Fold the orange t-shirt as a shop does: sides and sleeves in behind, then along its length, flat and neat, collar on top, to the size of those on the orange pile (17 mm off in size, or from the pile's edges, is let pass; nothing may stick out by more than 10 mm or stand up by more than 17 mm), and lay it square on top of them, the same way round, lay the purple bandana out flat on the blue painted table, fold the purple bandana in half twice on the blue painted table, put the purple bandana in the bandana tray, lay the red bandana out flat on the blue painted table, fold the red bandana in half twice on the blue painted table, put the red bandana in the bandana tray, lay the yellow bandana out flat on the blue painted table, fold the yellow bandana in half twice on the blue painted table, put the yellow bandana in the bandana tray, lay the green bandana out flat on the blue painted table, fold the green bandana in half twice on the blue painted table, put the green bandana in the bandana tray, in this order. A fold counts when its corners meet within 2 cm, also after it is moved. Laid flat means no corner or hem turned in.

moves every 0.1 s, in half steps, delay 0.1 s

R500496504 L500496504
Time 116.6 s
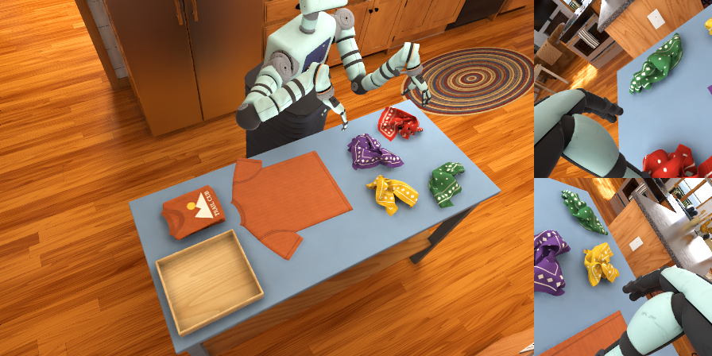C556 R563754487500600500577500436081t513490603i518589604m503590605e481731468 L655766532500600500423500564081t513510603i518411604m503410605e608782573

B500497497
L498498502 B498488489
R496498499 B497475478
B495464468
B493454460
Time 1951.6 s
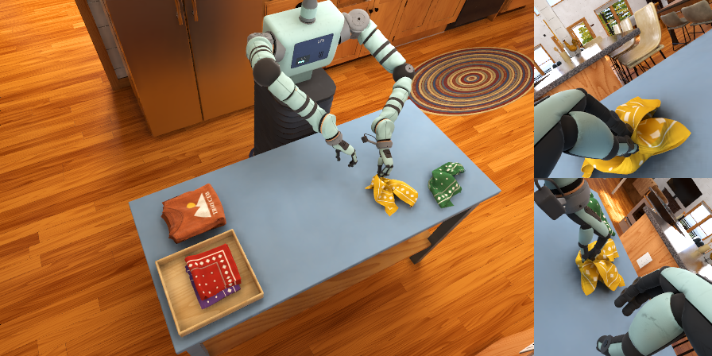C556 R577784461508600495587491452035t512516604i518564605m503564606e496697486 L618807461483592465457525587000t512463605i518458606m504463604e647756562

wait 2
L500494502
L499490504
L499484508502500498500
L499480510
L499476510502498498500
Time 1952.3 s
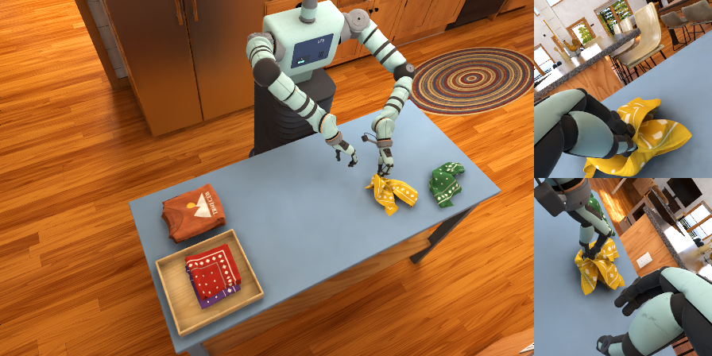C556 R577784461508600495587491452035t512516604i518564605m503564606e496697486 L618806461483593466457524587000t512461604i520459605m504463604e648755562

L497474510501498496500
L499472510501498496500e508478497
L499470512501500496500e508476499
L500466514501502496500
L500462518501502496500
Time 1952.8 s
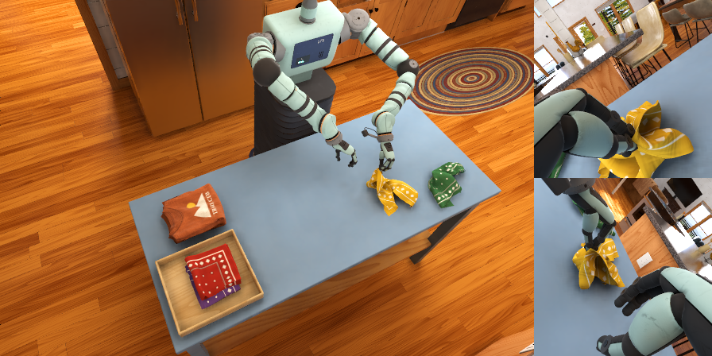C556 R577784461508600495587491452035t512516604i518564605m503564606e496697486 L618799464487594467457525587000t512461604i520459605m504463604e650750563

L501456522501502494500
L503448524501502494500
L501444526501502494500
L501442528501504494500
L503444528501504494500
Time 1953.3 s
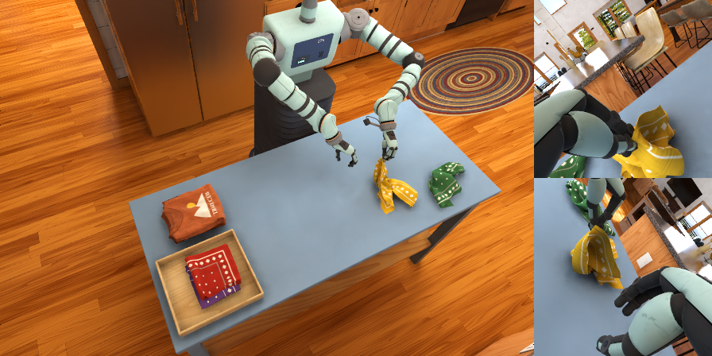C556 R577784461508600495587491452035t512516604i518564605m503564606e496697486 L619787469491594468460526588000t512460604i520459605m504463604e655743566

L503444526501502494500e515460510
L501452524501502494500e511462507
L500460520501502494500
L500468514
L501480510502502498500
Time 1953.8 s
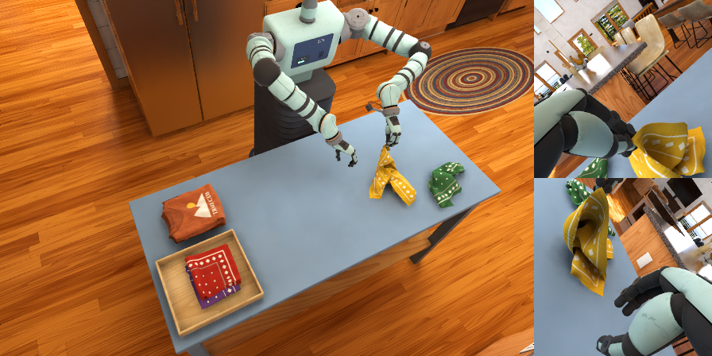C556 R577784461508600495587491452035t512516604i518564605m503564606e496697486 L620774476496595469464528589000t512460604i520459605m504463604e659734570

hold
L498494502500500500500
hold
hold
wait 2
L499494504
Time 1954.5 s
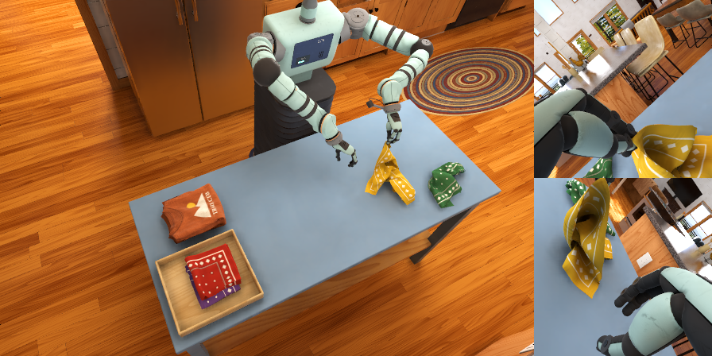C556 R577784461508600495587491452035t512516604i518564605m503564606e496697486 L620771477497595470465527590000t512460604i520459605m504463604e660732571

L501488506
L503480508498500498500
L503472512
L502466516498500498500
L504462518498500498500
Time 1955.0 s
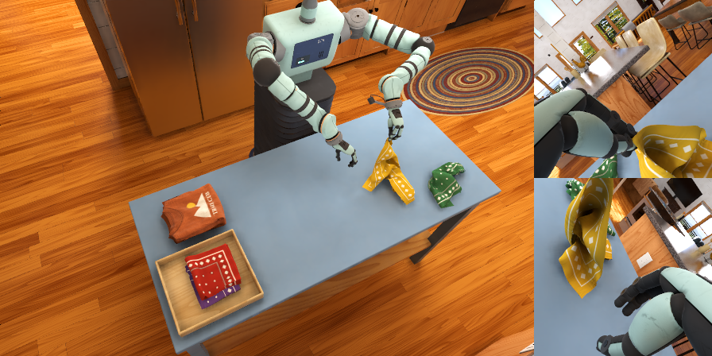C556 R577784461508600495587491452035t512516604i518564605m503564606e496697486 L621767479497595468465529589000t512460604i520459605m504463604e661730572

L506456519498500498500
L507448521498502496500
L507444523496502497500
L507444523
L507442523496500497500
